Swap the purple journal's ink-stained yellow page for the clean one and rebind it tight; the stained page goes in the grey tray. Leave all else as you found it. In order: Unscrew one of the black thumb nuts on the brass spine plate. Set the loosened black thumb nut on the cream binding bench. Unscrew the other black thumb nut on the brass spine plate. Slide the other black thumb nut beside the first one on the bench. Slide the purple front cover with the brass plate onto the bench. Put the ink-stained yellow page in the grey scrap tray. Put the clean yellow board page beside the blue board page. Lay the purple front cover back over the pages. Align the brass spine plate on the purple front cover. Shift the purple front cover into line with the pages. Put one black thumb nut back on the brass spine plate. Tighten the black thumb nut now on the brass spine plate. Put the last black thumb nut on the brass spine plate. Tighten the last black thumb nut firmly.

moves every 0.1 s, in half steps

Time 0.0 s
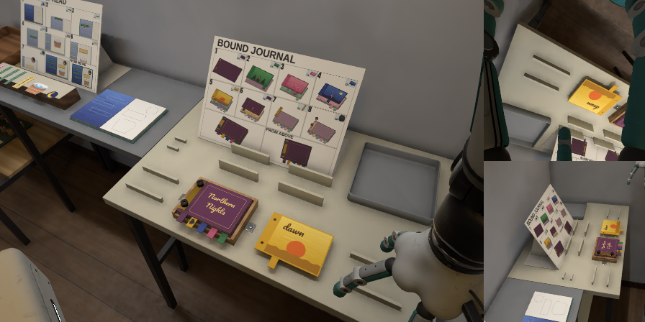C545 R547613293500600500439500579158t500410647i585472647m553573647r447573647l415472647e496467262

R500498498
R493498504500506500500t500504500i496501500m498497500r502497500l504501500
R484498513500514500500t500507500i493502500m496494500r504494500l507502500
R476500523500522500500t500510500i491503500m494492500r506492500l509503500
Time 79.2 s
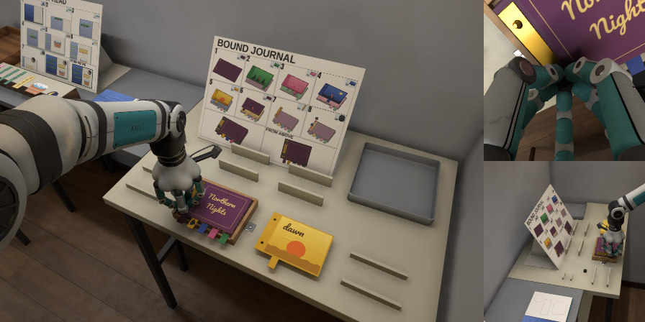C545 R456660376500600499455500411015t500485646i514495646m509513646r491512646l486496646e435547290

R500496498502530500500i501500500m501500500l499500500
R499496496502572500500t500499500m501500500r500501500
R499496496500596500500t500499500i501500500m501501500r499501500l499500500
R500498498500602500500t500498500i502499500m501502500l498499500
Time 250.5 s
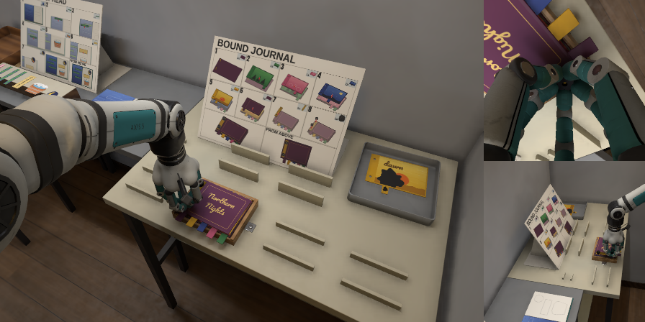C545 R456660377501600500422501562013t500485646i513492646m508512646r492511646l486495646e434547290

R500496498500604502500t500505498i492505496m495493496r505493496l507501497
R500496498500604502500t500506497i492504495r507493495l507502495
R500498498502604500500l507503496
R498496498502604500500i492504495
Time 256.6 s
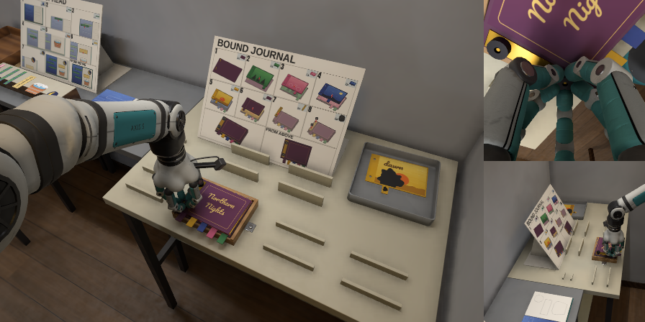C545 R456660377500600500416500446013t500486646i514495646m509511646r492512646l487497645e434547290

R500496498502604500500t500508496i488505493m492491493r506491494l511501494
R500496498500604500500
R500496498500604500500i488506493
R500496498500604500500t500507496i489507493m493492494r506492495
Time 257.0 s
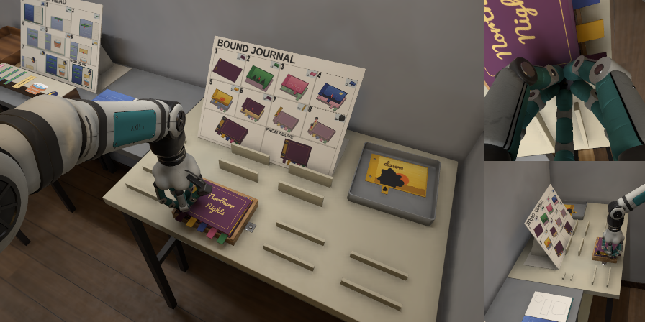C545 R456660377501600500402501520012t500486646i513492646m509512646r492511646l487496645e434547290

R500496498502604500500t500505497i493509495m494493496r504494496l508500496
R500496498502604500500t500506496i493509494m494492494r505493495l509500495
R498496498502604500500t500507496i492510494m493491494r505492495l511500495
R498496498500604502500t500508496i491510493m492490493r506491494l512501494
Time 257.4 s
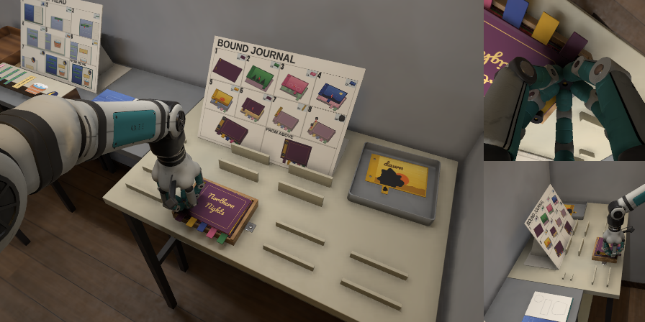C545 R456660377501600500445500583012t500486645i513493645m509512646r491511646l487496645e434547290

R498496498500604502500
R500496498502604500500i491510494m493490494r507492494
R498496498502604500500
R498496500500604500500
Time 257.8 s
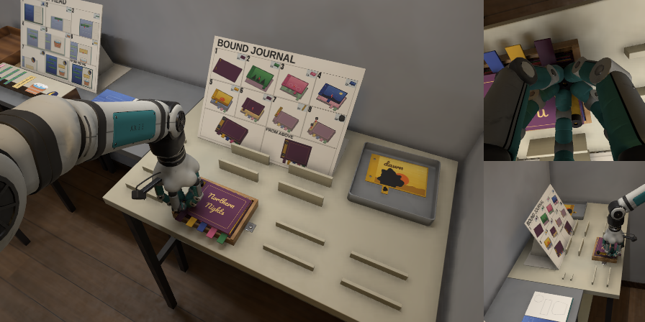C545 R456660376501600500519500598012t500486646i513494645m508512646r491511646l487495646e434547290

R498496500500604500500
R500496500502604500500
R500496500502604500500
R500496500502604500500i492511494m494489493l512501493
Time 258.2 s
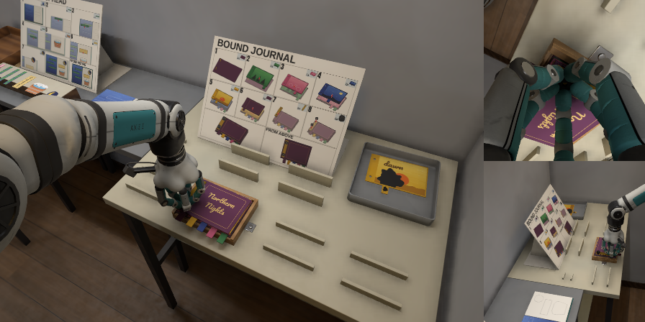C545 R456660377501600500583500556012t500486646i513494646m508512646r491511646l487496646e434547290

R500496498502604500500
R500496498502604500500
R500496500502606500500
R500496500502606500500t500506496i493510494m494491494r505493495l510500494
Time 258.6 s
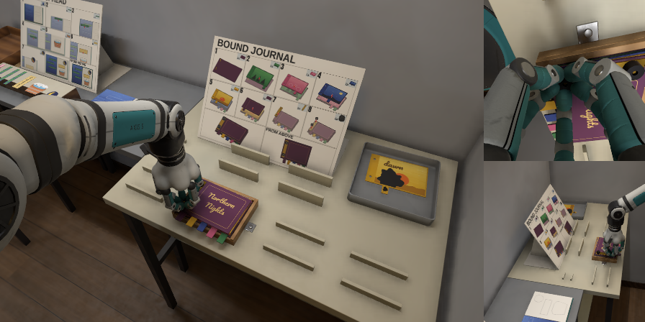C545 R456660377501600500598499482012t500486645i513494646m509512646r491511646l487496646e434547290

R500498498502604500500t500506497i494510495m494492495r505494496l510499495
R500498498502604502500t500506496i493511494m493491494r506492495l511499494
R500496498500604502500t500506497i494510495m493492495r504493496l510498495
R502496498500604500500t500504498i495509496m493493495r502493497l509498496
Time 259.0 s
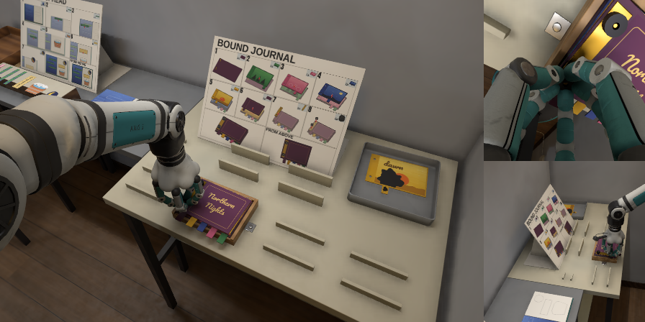C545 R455660377500600500557500418013t500487645i514494646m510511646r493513646l487496645e434547290

R502498498500604500500
R500496498500592500500i494505496l507502496
R499496496500554500500i494504496m491494494r502492496l507503496
hold
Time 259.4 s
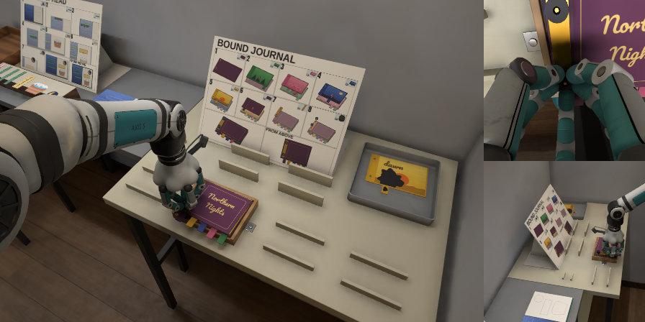C545 R456660377500600500499500400014t500486646i514497645m511511646r493514646l487495646e435547290

Rt500506497i493504496m489494494r502489495l509503495
Rt500507496i492505495m488493493r502488494l511503494
Rt500505498i495503497m492495496r502492496l508502496
R500496498500502500500t500501499i499501499m498499499r500498499l502500499
R500494498500490500500t500499500i501500500m501500500r500501500l499500500
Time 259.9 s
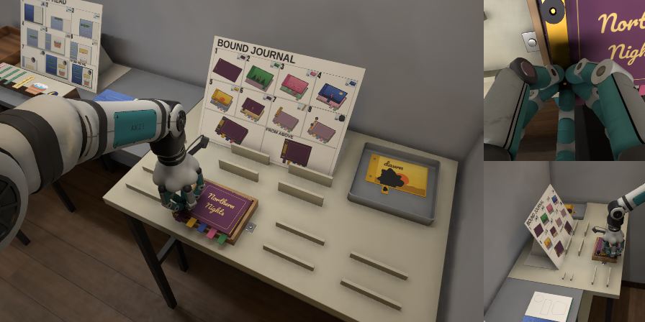C545 R456660377500600500499500400015t500486646i514497645m512511647r493515646l487495646e435547290

R500496498500450500500i501500500m500501500r499500500
R500496498500414500500t500499500i501500500m500501500r499500500l499499500
R500496498500400500500t500499500i501500500r499501500
R500498498500396500500t500496500i504499500m502503499r498503499l496499499
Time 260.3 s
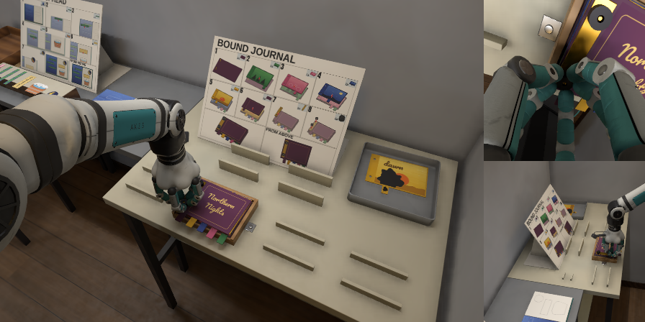C545 R456659377500600500558500418018t500484646i516497646m512512647r491516647l485494646e434547290

R499498496500396500500t500496500m503503499r498504499l495499499
R499498496500396500500m502503500l496499500
R500498498500396500500t500497501i502498501m501503501r498501501l497500501
R500498498500396500500i502498501m499502501r498500501
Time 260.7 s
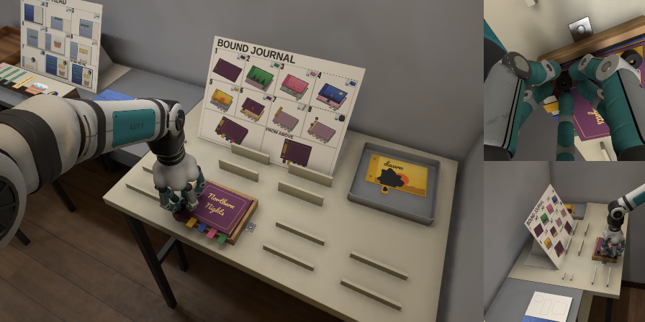C545 R455660377501600500599499483026t500480646i519495646m514516646r489519647l481493646e434547290

R500498498500396500500
R502498498500396500500t500499500m499501500r499499500l499500501
R502498498500396500500t500499500m500501500
R499498496500396500500m500501500
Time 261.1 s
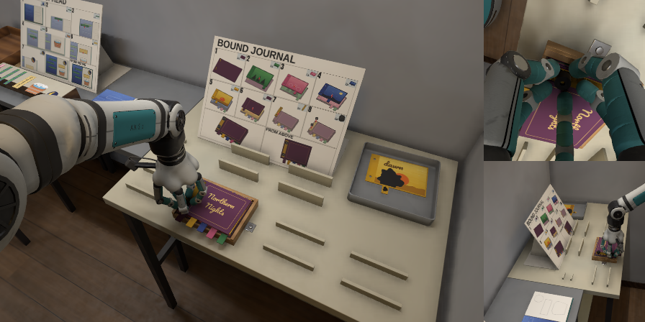C545 R456660377501600500582499557027t500479646i520494646m513517647r487518647l479493647e434547290

R499496496500396500500
R500496498500396500500
R500498498500396500500
R500498498500396500500i501499500
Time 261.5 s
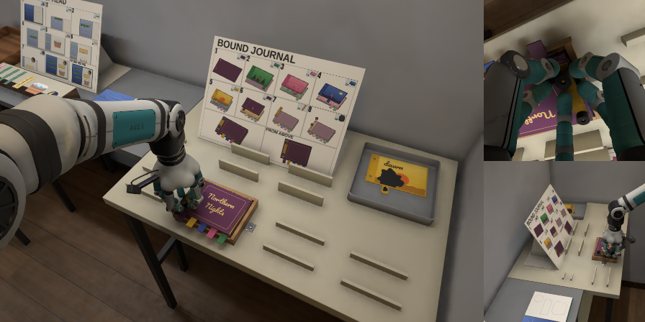C545 R456660377500600500518500598028t500478646i520494646m513518647r487518647l479493647e434547290

R500498498500396500500
R500498498500396500500
R500498498500398498500
R500498498500398498500
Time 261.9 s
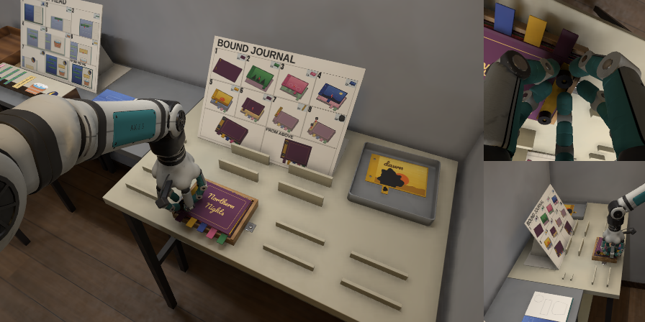C545 R456660377501600500444500583028t500478646i521493646m513518647r487518647l479493647e434547290

R499498496500396500500
R499496496500396500500
R500496498500396500500
R500498498500396500500
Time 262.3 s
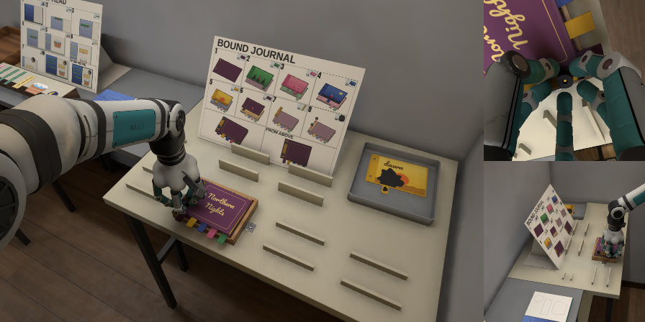C545 R455660377500600500402500519028t500478646i521493646m513518647r487518647l479493647e434547290

R500498498500396500500t500501500i499500500m499499500r501498500l502501500
R499498496500396498500t500505500i496502500m497496500r503495500l505502500
R499498496500396498500i493503500l505502500
R500498498500396500500t500505500i496502500m497495500r503495500l506502500
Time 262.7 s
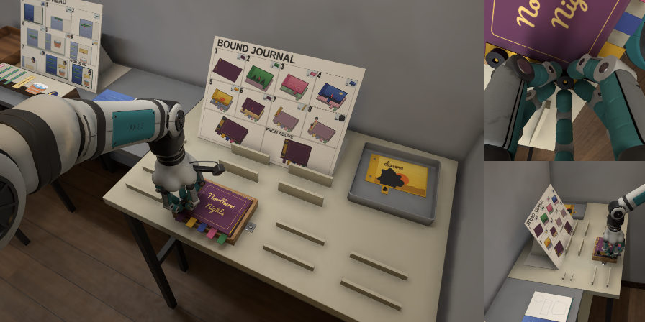C545 R455660377501600500417501445019t500483647i517495647m511515647r490514647l483495647e434547290

R500498498500396500500t500505500i495501500m497495500r504495500l506502500
R500498498500412500500t500503500m498497499r502498499l503501499
R502498498500450500500t500502498i494501497m497495496r504496496l505502496
R502500498500500500500t500506496i489503493m494490493r506492493l509504493
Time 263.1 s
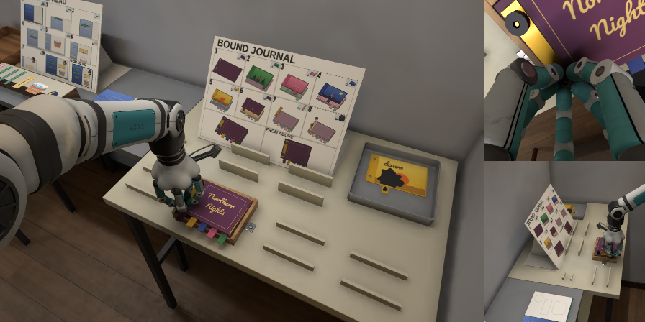C545 R456660377500600500454500411014t500485646i515496647m508513646r491511646l487495646e434547290

R500498498500554500500t500508494i486504491m494487491r508490492l513506491
R500496498502590500500i488503493m495488493l512505493
R500496498502602500500t500507496i488504493r506490494l511504494
R499496496500604500500i488507492m492491493r503489494l510502494
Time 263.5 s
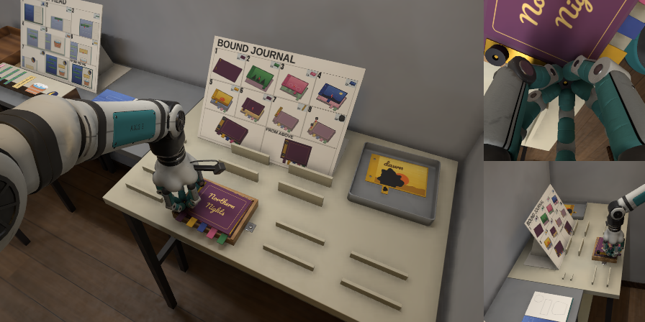C545 R456660377501600500410501457012t500485645i513492646m511510646r495512645l487499645e434547290

R499496496500604500500t500508496i489509493l511499494
R500496498502606500500i491512493m489494494r501488494l512497494
R500496498502606500500i492514493m487496494r501487494l512493495
R499496496500604500500i492515493l513492495
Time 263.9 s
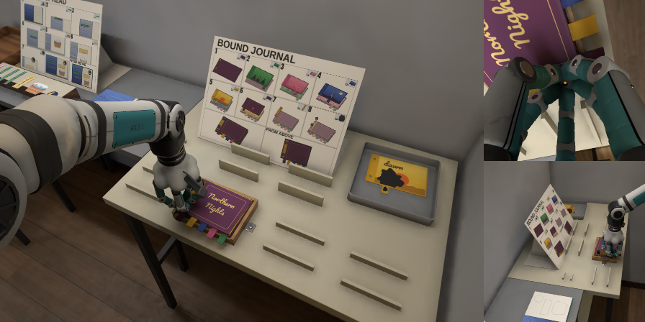C545 R456660377501600500406501533012t500485645i512491645m512508645r495512645l487501645e434547290

R499496496500604502500i492516493m486497494r500487494l513490494
R500496498500606500500
R500498498500606500500m490497495r498486494l515493492
R499500496500606500500t500510494i491504494m492497496r499489495l515496492
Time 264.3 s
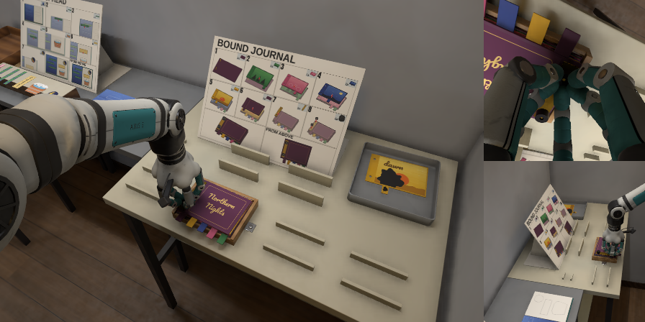C545 R456659377501600500456500590008t500485646i513503644m503510643r491505643l490492644e434547290

R499502496500606500500t500507496i495498498m499499500r500498500l507502497
R497504496500604500500t500503498i496495499m502497500r505501499l503506498
R497506496500604502500t500502499i495496498m502496499r506500499l504505498
R497506496500604502500t500503499i494498498m500495498r506498498l506504497
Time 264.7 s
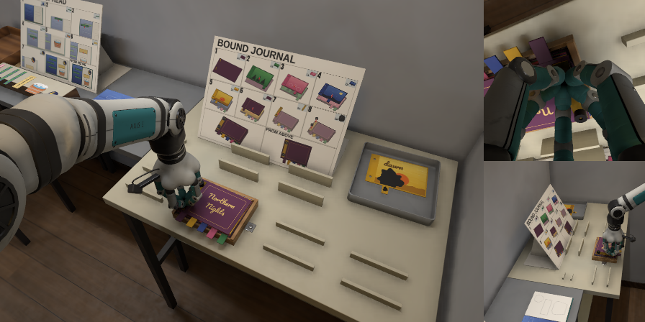C545 R456659377500600500533500595007t500488644i511497644m506509644r493508644l489496644e434547290

R497508496500604500500t500503499i493501497m498494497r505496497l507503496
R497508496500604500500t500504498i493502496m496494496r505494495l508503495
R497508496500604502500t500504497i492504495m495494495r505493494l510502494
R497508496502604502500t500504498i492504495m495494495l511501494
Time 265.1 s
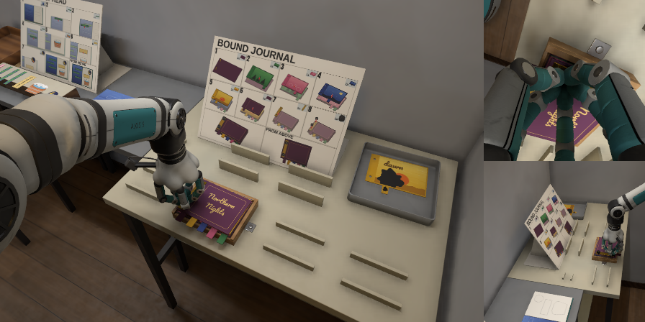C545 R456659377500600500590500545005t500489643i510495644m507508643r495509644l488499644e435547290

R495508497502604500500
R495508497500606500500
R498508498500606502500t500496503i505500503m503506503r496503503l497495503
R498506498500604502500i504500502m501504502r496502502l499495501
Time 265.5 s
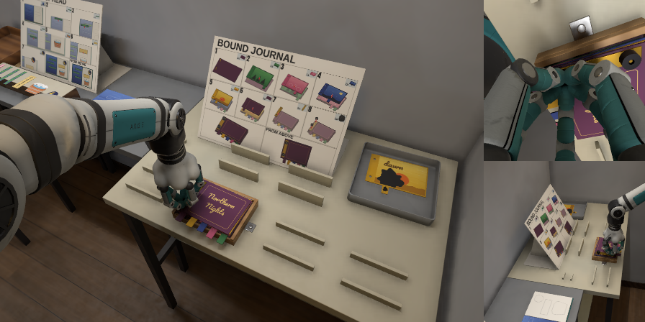C545 R456659377500600500595500468009t500489644i512496645m508510645r494511645l487500645e434547290

R498508498500604500500t500499501i498501500m498499500r499497500l504497499
R497508496500604500500t500502499i494502497m496495498r502494497l506499498
R497504496502604500500t500504498
R497504496502604500500i496503497m496497497l505498498
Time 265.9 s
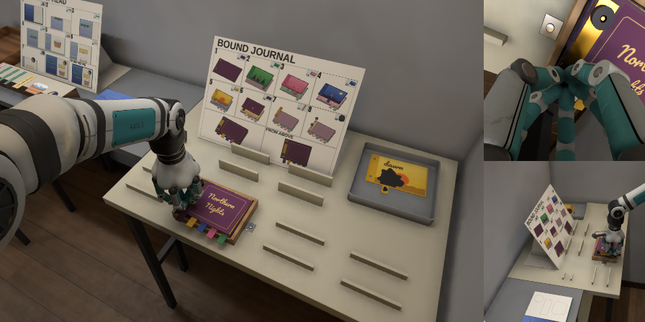C545 R456659377501600500545500411008t500488645i511496645m509508645r495511645l488500644e434547290

R498506498500604500500i496502498m495498498r500494498
R498508498500586500500i496502498m496498498r501494498l504499498
R500508498500544500500i495502498m495497498r501494498l506500498
Rt500503498i494503497m495496497r501492497l507500497
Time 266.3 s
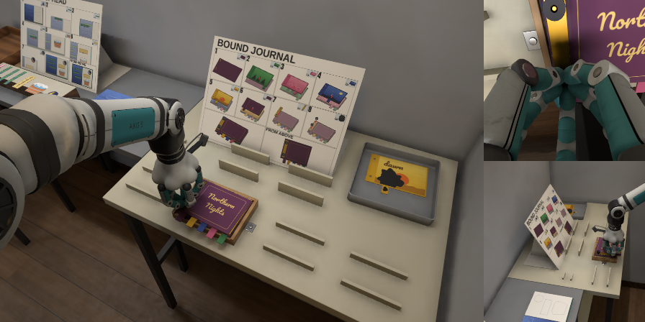C545 R456658377501600500498500400007t500489645i511495645m508508645r496511644l489499644e434547290

Rt500504498i493504496m494495496r502491496l508500496
R500508498500500500500t500505497i491504495m493494495r503491495l509500495
Rt500506497i490504494m492493494r503490494l510501494
hold
R500498498500500500500t500505497
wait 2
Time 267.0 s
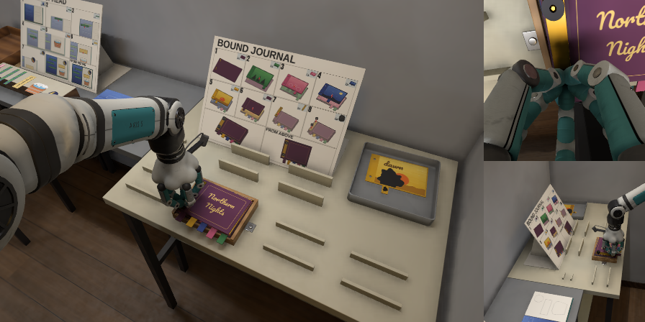C545 R456658377501600499497499400006t500490644i510496645m508508645r495510644l489499644e434547290

hold
R499498496500500500500i491504494
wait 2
Rt500504497
R500498498i492504494
R500502498t500500499i496503497m495497497r501495497l505500497
R500506498502500502500t500493501i505500500m500504500r496502500l497497500
R500504498t500489502i511498502m504509502r492507502l491495502
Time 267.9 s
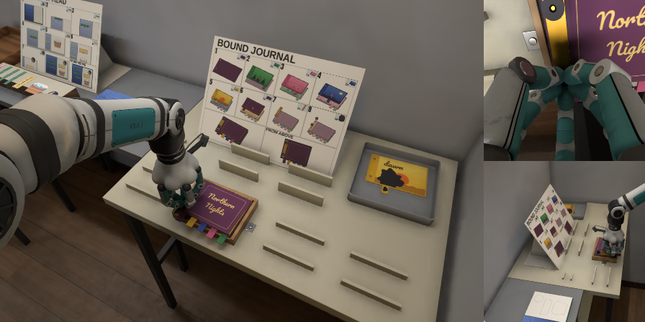C545 R456659377500600500497500400010t500486644i513495644m508509644r494511644l488497644e434547290

R500500498t500494503i507500503m502507503r495505503l494497503
R500494498500492500500t500495502i507499503m504509503r495506503l492497503
R500486498500482500500t500494501i506498501m504507501r495506501l493497501
R500478498500468500500t500491500i508497500m506507500r494508500l491497500
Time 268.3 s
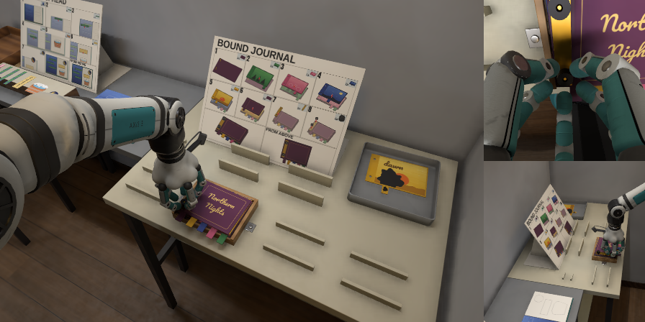C545 R456657377500600500507500400029t500477647i522494647m513519647r487518647l479493647e434546289

R502472498500454500500t500490500i510496500m507508500r494509500l490497500
R504462499500436500500t500492500r495507500l491497500
R508454498500424500500
R512450500500414500500m502502500l497499500
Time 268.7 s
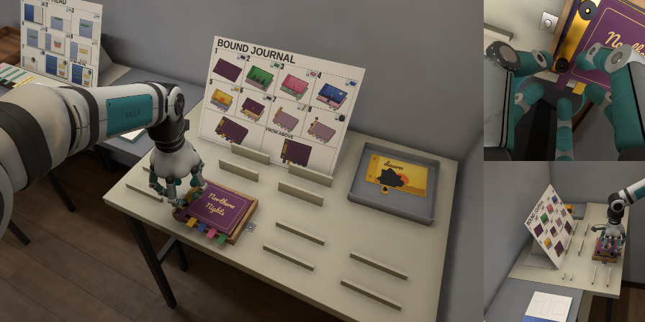C545 R457649377500600500554500416048t500468647i530491647m518526647r481526647l469490647e434544287

R517448503500408500500
R519450504500412500500
R519454504500420500500
R519462502500432500500
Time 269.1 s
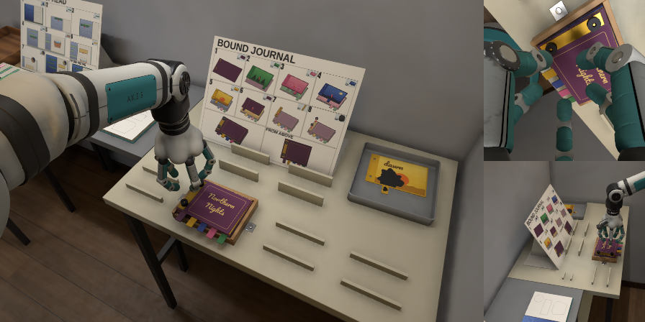C545 R461639378500600500593500464049t500467647i531490647m519526647r481526647l469490647e435543285

R517470503500446500500
R513480502500464500500
R508486498500478500500
R504492497500490500500
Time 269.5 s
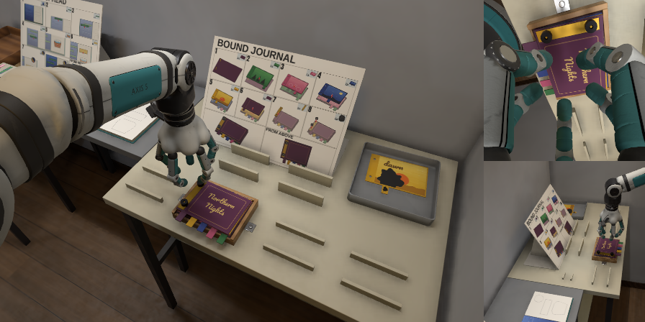C545 R463636379500600500599500488049t500467647i531490647m519526647r481526647l469490647e436543285

hold
hold
hold
hold
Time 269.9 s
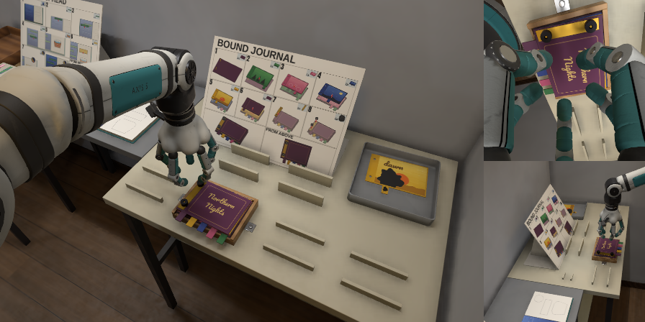C545 R464635379500600500599500488049t500467647i531490647m519526647r481526647l469490647e436543285

hold
hold
hold
hold
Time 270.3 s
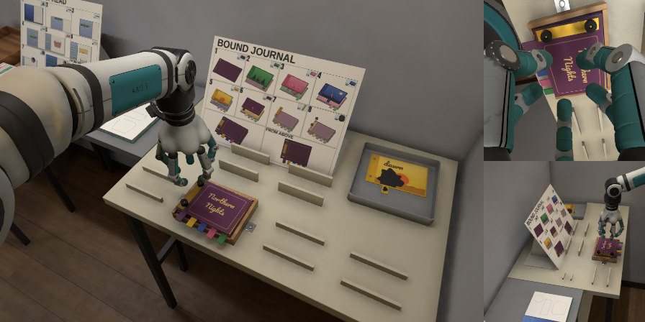C545 R464635379500600500599500488049t500467647i531490647m519526647r481526647l469490647e436543285

done
